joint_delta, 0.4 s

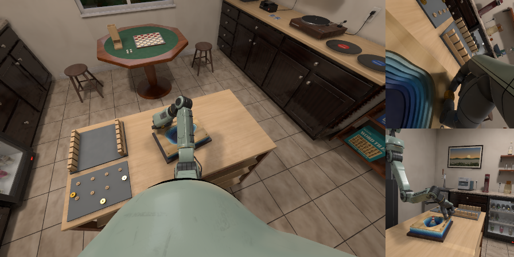R joints 5 29 81 44 -97 -101, 680 98 62, 35 11 -93, -19 98 5, 8, tips 21 36 128, 24 74 130, 8 52 86, -13 48 77. Torso joints 624. Base. Camera 103 -11 796, 59 -9 -81, -15 -99 0

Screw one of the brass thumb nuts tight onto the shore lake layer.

R481441601419594708492t503518492i503483491m500500494r500501495 B500500500
